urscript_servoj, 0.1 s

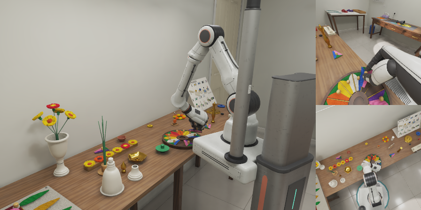R joints -12 28 129 143 -65 31, 481 -104 98, 37 -27 -89, -60 -80 0, 2, tips 22 48 177, 23 78 179, 9 64 89, -14 61 80, -31 59 73. Torso joints 578. Base. Camera -628 860 681, 82 -49 -29, -51 -86 1
servoj([-0.2097, 0.4886, 2.2452, 2.4951, -1.1299, 0.5354])
rq_move(251)
set_thumb([0.022, 0.048, 0.177])
set_index([0.023, 0.078, 0.179])
set_middle([0.009, 0.064, 0.089])
set_ring([-0.014, 0.061, 0.080])
set_little([-0.031, 0.059, 0.073])
set_torso([0.578])
set_base([0.000, 0.000, 0.0000])

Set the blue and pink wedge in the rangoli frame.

servoj([-0.2282, 0.5580, 2.2041, 2.5730, -1.1535, 0.5898])
rq_move(254)
set_thumb([0.023, 0.060, 0.173])
set_index([0.025, 0.066, 0.175])
set_ring([-0.014, 0.061, 0.079])
set_little([-0.030, 0.059, 0.073])
set_base([0.000, 0.000, 0.0001])
